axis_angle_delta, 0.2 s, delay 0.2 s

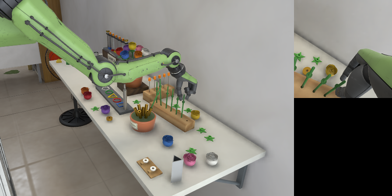R 684 -171 983, -4 -1 -100, 100 -3 -4, 8, tips 15 31 125, 15 63 126, 6 43 74, -10 40 66. Base. Camera 18 -977 1492, 45 77 -45, 87 -50 2

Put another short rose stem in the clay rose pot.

position: 0.0 0.0 0.0; rotation: 0.87 -0.10 0.49 0.2; gripper: 0.0; thumb: 0.0 0.8 0.0; index: 0.1 -0.8 0.0; middle: 0.0 0.1 0.0; ring: 0.0 0.0 0.0
